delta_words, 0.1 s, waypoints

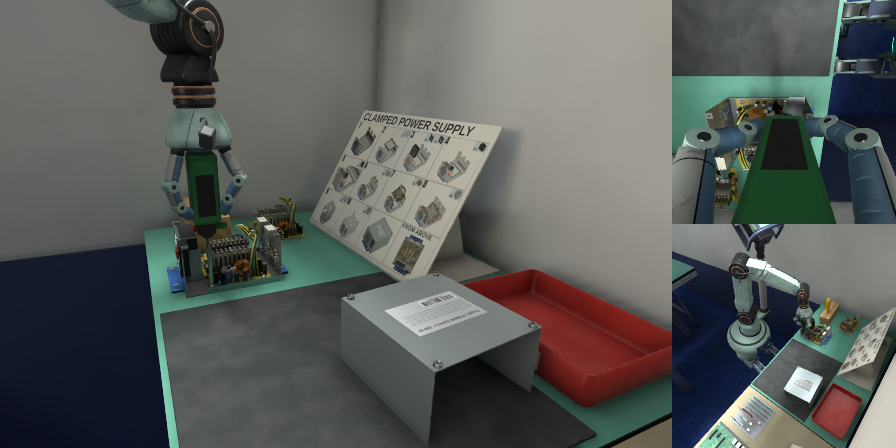R -199 188 649, 2 100 -1, -100 2 9, 40, tips 0 -28 145, 26 16 146, -22 13 145. Base. Camera 330, 0 31 95, 100 -1 0

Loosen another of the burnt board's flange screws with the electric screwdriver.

R down 5 tipnear 1 tipleft 1 close 15t500529486i464477477m533481478 B500500500
